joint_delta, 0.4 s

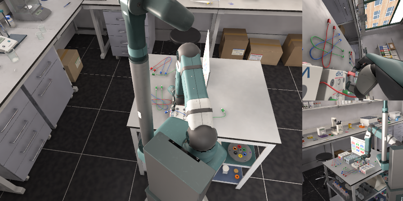R joints -47 56 120 -54 -44, 444 388 107, 62 4 -79, 15 97 17, 1, tips 19 35 106, 19 57 109, 7 45 63. Torso joints 822. Base. Camera -366 -159 1173, 46 45 -76, 66 -75 -5

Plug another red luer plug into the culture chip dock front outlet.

R520560454478369499t501516491i503483488 B500500500
